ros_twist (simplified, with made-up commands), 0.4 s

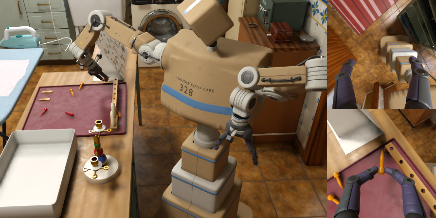R -79 -698 896, -53 -1 -85, 0 100 -1, 13, tips 0 -15 146, 0 14 146. L 260 227 1041, 0 0 -100, 0 -100 0, 126, tips 0 75 146, 0 -74 147. Base. Camera 1163 508 1894, -68 -44 -58, -53 85 -1

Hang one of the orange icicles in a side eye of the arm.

right_twist: {linear: {x: 0.001, y: 0.000, z: 0.036}, angular: {x: 0.01, y: 0.01, z: 0.01}}
right_gripper: {position: 0.000}
right_thumb: {thumb_x: 0.000, thumb_y: 0.000, thumb_z: -0.002}
right_index: {index_x: 0.000, index_y: 0.005, index_z: 0.002}
left_twist: {linear: {x: 0.000, y: -0.001, z: 0.000}, angular: {x: 0.00, y: 0.00, z: 0.00}}
left_gripper: {position: 0.126}
left_thumb: {thumb_x: 0.000, thumb_y: 0.000, thumb_z: 0.000}
left_index: {index_x: 0.000, index_y: 0.000, index_z: 0.000}
cmd_vel: {linear: {x: 0.000, y: 0.000}, angular: {z: 0.000}}
